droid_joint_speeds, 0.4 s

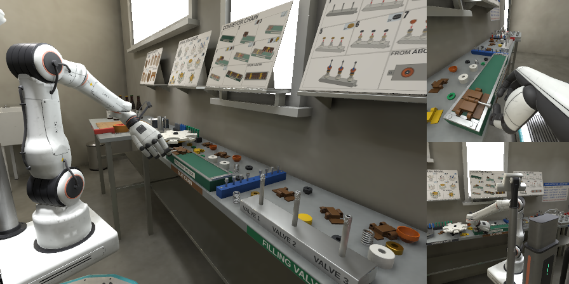R joints -32 -6 125 -77 95 139, 498 26 42, 53 -17 -83, -30 -95 0, 9, tips 24 45 155, 25 88 156, 9 62 105, -14 57 94, -30 56 85. Torso joints 267. Base. Camera -106 -788 364, 72 64 -25, 67 -75 1

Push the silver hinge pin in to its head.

[0.09, 0.06, -0.08, 0.02, -0.07, -0.07, 0.94, 0.000, 0.000, 0.000, 0.000, 0.000, 0.000, 0.000, 0.000, 0.000, 0.000, 0.000, 0.000, 0.000, 0.000, 0.000, 0.000, 0.000, 0.000, 0.000]
